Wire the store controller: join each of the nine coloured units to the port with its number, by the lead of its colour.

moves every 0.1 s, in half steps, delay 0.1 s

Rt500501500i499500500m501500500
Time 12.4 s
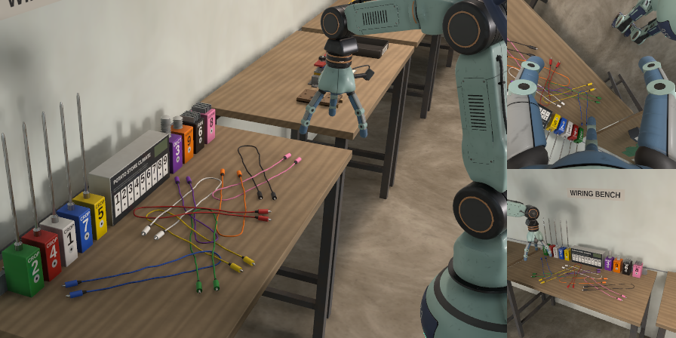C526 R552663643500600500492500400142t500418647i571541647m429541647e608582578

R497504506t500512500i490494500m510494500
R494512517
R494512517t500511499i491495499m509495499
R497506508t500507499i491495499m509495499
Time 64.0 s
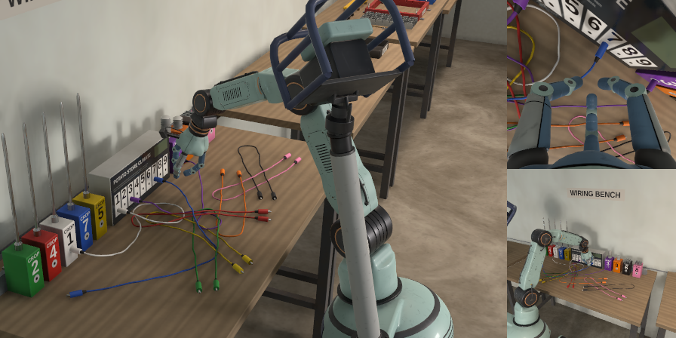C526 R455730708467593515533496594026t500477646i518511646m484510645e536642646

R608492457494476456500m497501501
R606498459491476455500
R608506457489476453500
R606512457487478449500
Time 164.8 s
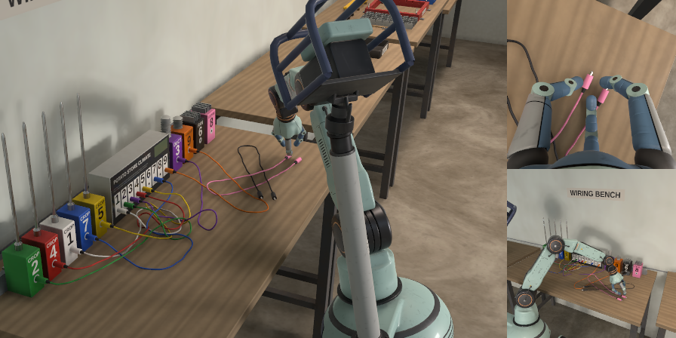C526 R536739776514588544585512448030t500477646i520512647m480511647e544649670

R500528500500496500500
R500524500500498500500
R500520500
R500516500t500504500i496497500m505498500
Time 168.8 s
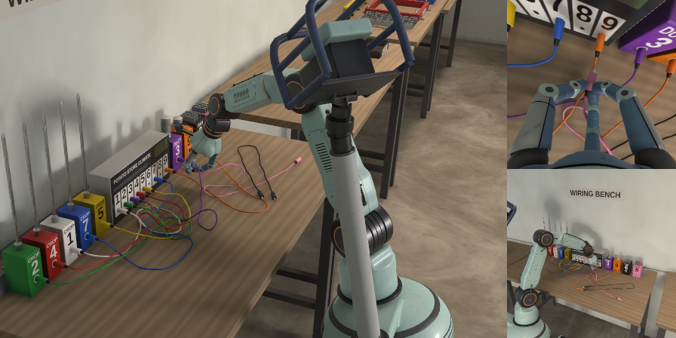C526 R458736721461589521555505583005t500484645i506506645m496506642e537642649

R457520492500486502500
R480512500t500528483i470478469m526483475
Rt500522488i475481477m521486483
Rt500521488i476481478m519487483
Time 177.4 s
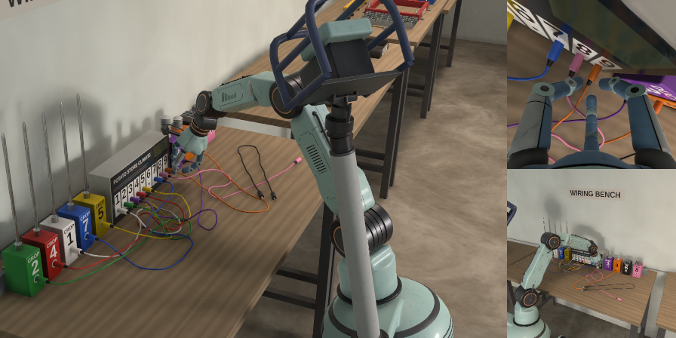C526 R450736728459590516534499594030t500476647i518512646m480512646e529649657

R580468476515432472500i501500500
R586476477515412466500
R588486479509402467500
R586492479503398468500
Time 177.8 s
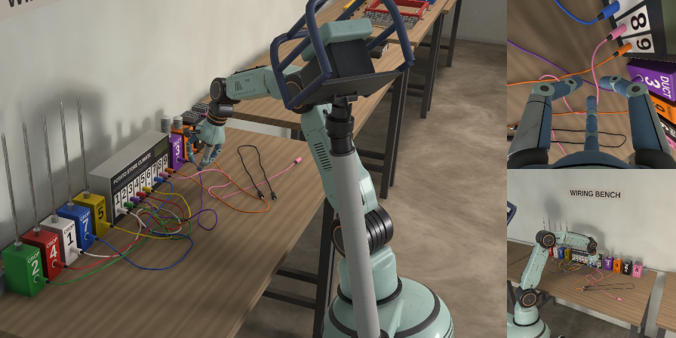C526 R468730722471595507478486597031t500476647i520511647m480512646e536644652

R584500479497398470500
R583504481489398475500
R587508481480396478500
R587514481472398481500
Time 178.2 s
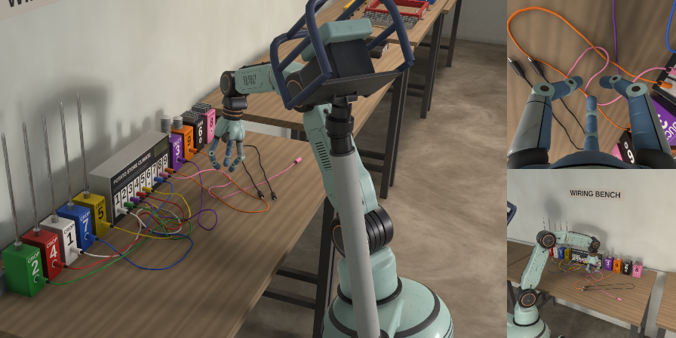C526 R490730717495599486411502545031t500476647i520511647m480512646e538644655

R587526481462404486500
R583534483457416490500
R559538490463444494500
R536536494473468495500
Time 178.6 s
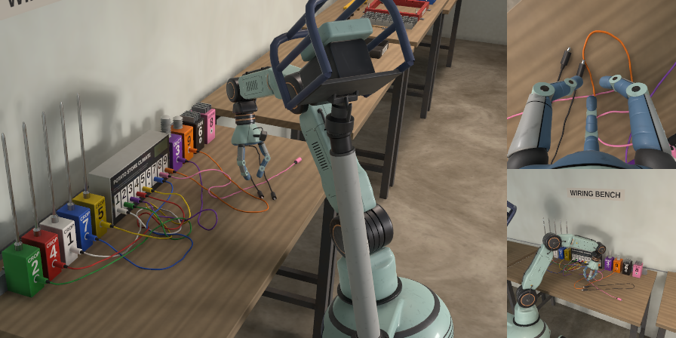C526 R507736713517591463402512485031t500476647i520511647m480512646e536649664

R516522496
R504508498496496498500
hold
hold
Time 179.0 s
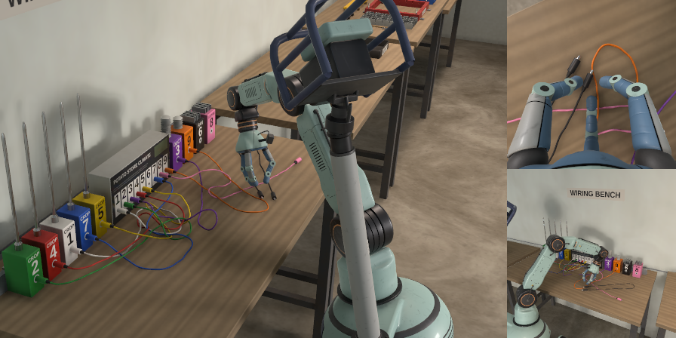C526 R509739712521588458403512477031t500476647i520511647m480512646e534652666

R500512500
R500524500
R500528500500498500500
R500526500
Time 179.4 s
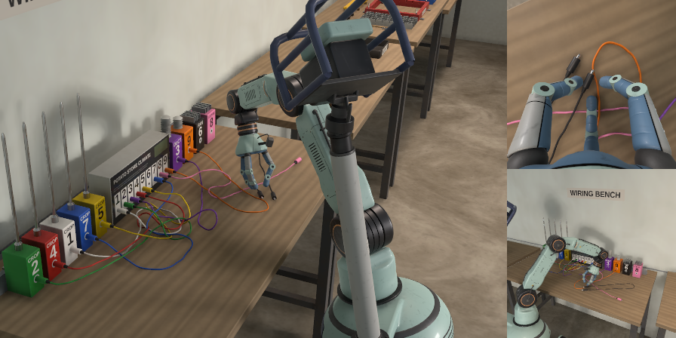C526 R509742712521588458403512477031t500476647i520511647m480512646e534652667

R500520500
R500516500t500506499i495497500m504497500
R500516500
R500516500t500506500
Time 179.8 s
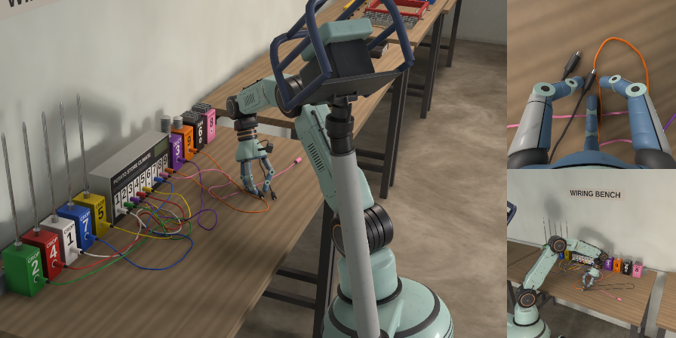C526 R509746712521589459404512477025t500479647i518510647m484510645e533653668

R502514500t500505500i495497500m501499502
R502514498t500499500i495497500m499500503
R502516498i495497500m499500503
R502516498i495497500m493503504
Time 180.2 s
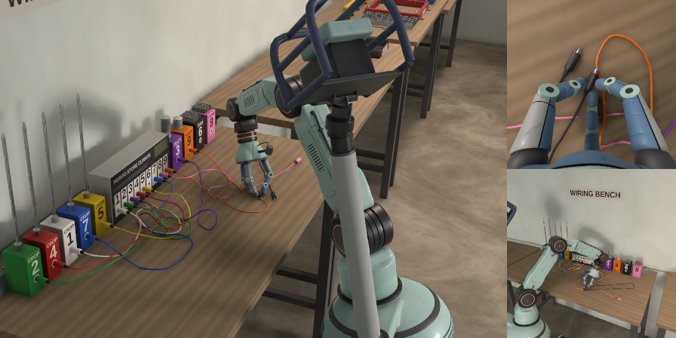C526 R509748712521589459404512477012t500481647i512507647m493506643e533654669

R502516498i495497500m491504504
R502518498t500503499i496498498m495501503
R502518498t500506498i493496495m499499501
Rt500509496i489494492m503497499
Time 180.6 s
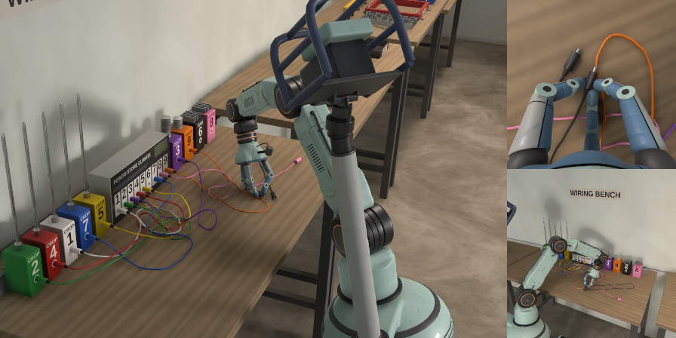C526 R509749712521589459404512477010t500481646i510506648m494505642e532654669

Rt500509497
hold
Rt500512496i487492492m505495497
Rt500521489i476485481m516489487
Rt500531481i466480467m527483475
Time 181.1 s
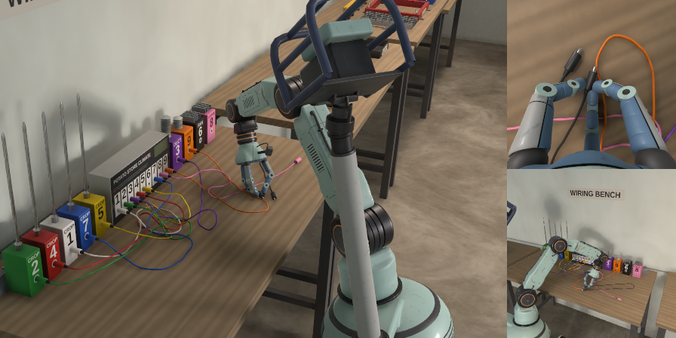C526 R509749712522588459404513477007t500482645i508505645m495505642e532654669

R500510498i467480466m527483474
R498498498t500531481
R498476498t500530481m527482474
R498452496502504502500t500527483i470480470m525483477
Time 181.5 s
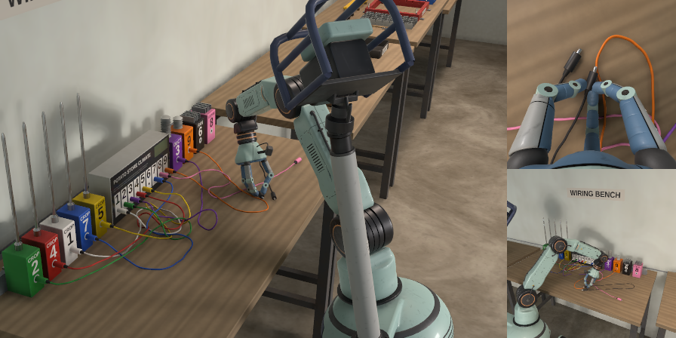C526 R509748712522588459404513476005t500484645i506506645m496505642e532654669

R481442494516516502500t500521488i475483478m519486484
R459444488530532501500t500520489i476484479m518487485
R436454480538556502500
R419466478543578506500
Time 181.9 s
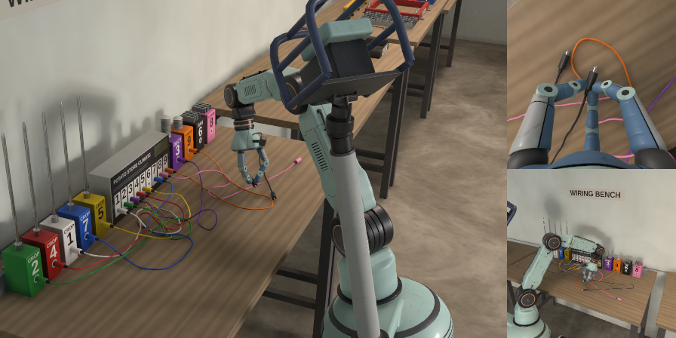C526 R500735710512596473401513504005t500483645i506506645m495505642e537646657

R413478479537588510500t500522487i475483477m520486483
R413488479530594515500t500525485i472481473m523484479
R418494482520596520500t500528482i469479468m526483475
R420498484513596525500t500529481i468479466m527482473
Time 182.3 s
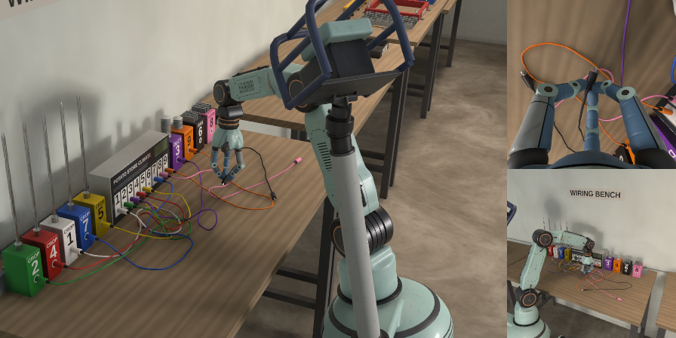C526 R483732707494600493421499562005t500484645i506505645m496505642e539641648

R420502484505596528500
R418506486499594530500
R416510488493594533500
R417516490488592535500
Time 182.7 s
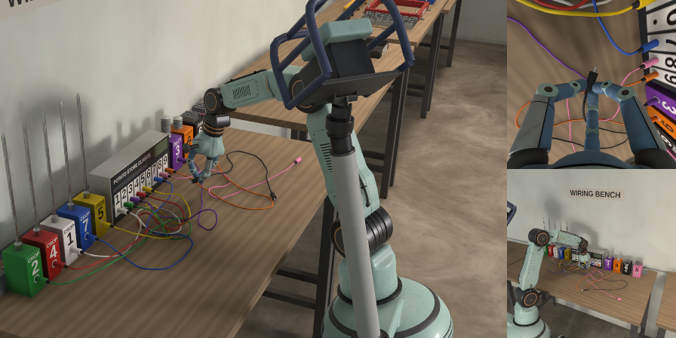C526 R462733703472595510493488599005t500484645i506505645m496505642e540640643

R417522492482584536500
R421526498481574532500
R440526502486548522500
R462522504491522511500
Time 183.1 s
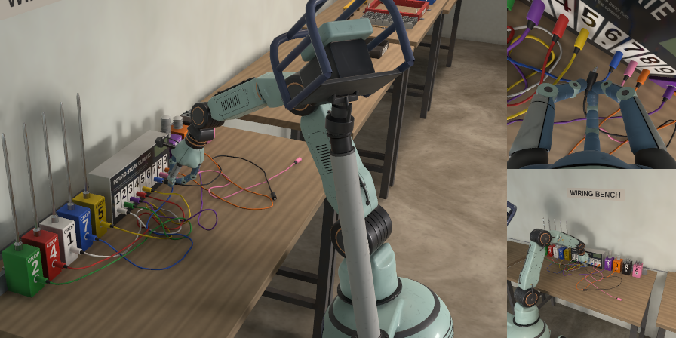C526 R446738703459590517545504589005t500484645i506505645m496505642e534643645

R482514504496508504500t500527483i470480469m525483476
R496506502500502502500t500522488i475483478m519486484
Rt500520489i477483479m518487485
hold
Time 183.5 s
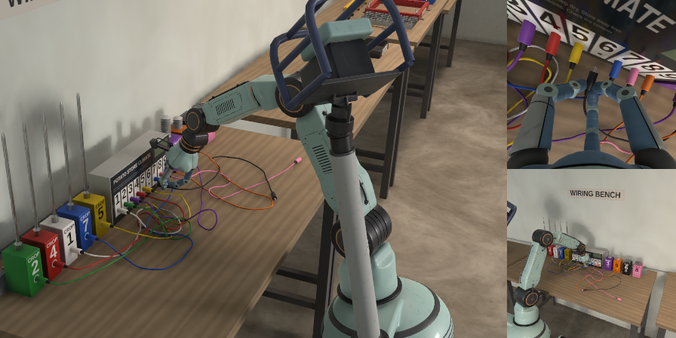C526 R443739703457589517548506587005t500484645i506506645m496505642e532644646

R498502502
R488504505498500496500
R479506508497502494500
R479506508498502496500
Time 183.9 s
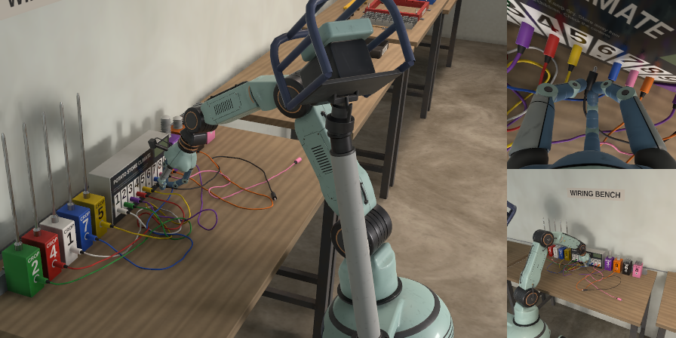C526 R441740704460590516549506587005t500483645i506505645m496505642e530645647

R484502506i476484480
R488500503
R488500503
R486500505
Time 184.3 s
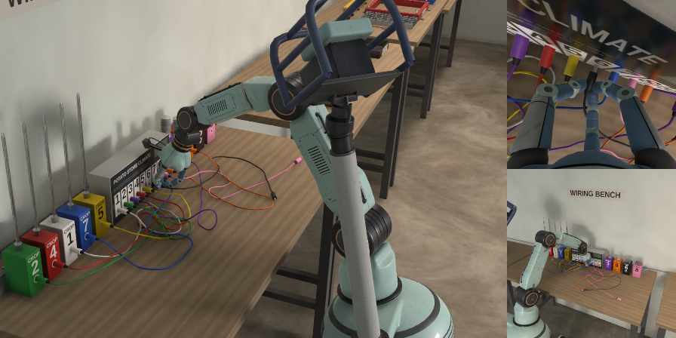C526 R438740705460590516549506587005t500483645i506505645m496505642e528647649

R486500505
Rt500524486i473482475m522485481
Rt500527483i471481471m525483477
Rt500530481i468479467m528482473
